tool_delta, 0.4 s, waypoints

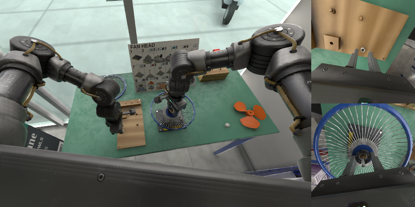R 87 578 324, 0 100 0, -53 0 85, 43. L -184 647 246, 0 100 0, 15 0 -99, 29. Camera 695, 0 85 53, 100 0 0

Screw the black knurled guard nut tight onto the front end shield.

R501499500500500609490 L500500500
